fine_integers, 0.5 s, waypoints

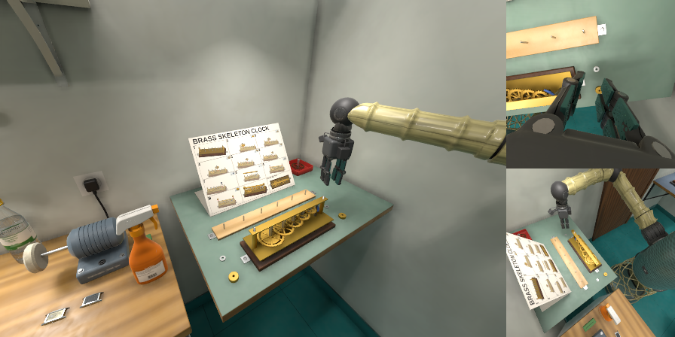R 661 -460 994, 0 1 -100, -15 -99 -1, 31. Base. Camera 138 -26 1350, 86 -24 -46, -27 -96 0
66115,-46005,99363,-31229,2348,63,3089,0,0,0

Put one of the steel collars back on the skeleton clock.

66919,-47642,92126,-31203,-3497,-91,3089,7,2,2
